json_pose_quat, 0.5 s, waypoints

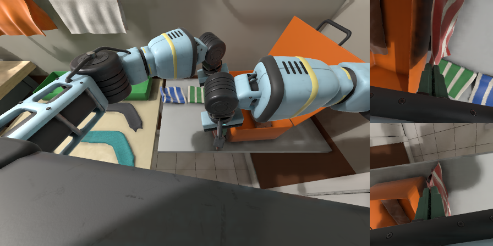R 415 -87 906, 11 -26 -96, -18 94 -27, 2. L 627 -52 905, 18 -23 -96, -17 95 -26, 2. Base. Head 9 57. Camera 181 11 1301, 53 9 -84, 16 -99 0
{"right": {"position": [0.415, -0.087, 0.906], "rotation": [0.043, -0.097, 0.985, -0.135], "gripper": 0.002}, "left": {"position": [0.627, -0.052, 0.905], "rotation": [0.077, -0.097, 0.984, -0.126], "gripper": 0.002}, "base": [0.000, 0.000, 0.000], "head": [0.160, 0.999]}

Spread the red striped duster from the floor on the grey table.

{"right": {"position": [0.409, -0.057, 0.895], "rotation": [0.046, -0.097, 0.978, -0.176], "gripper": 0.000}, "left": {"position": [0.622, -0.023, 0.895], "rotation": [0.081, -0.099, 0.977, -0.170], "gripper": 0.000}, "head": [0.160, 0.998]}
